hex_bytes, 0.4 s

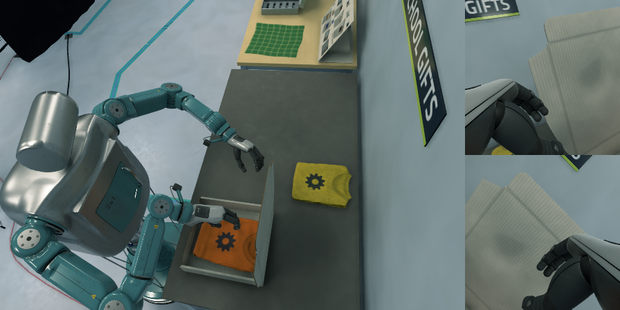R -139 900 364, 34 94 -4, 94 -34 -10, 44, tips 15 17 124, 21 77 125, 4 77 125. L -63 990 618, 20 77 -61, -86 43 26, 45, tips 16 -17 125, 21 -77 126, 4 -77 125. Base. Camera 1230, -11 82 57, 99 13 0

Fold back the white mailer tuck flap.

858A3A5457417D088D88A8008008008008008008008008007796456B180BA1C5CB87B800800800800800800800800800800800800
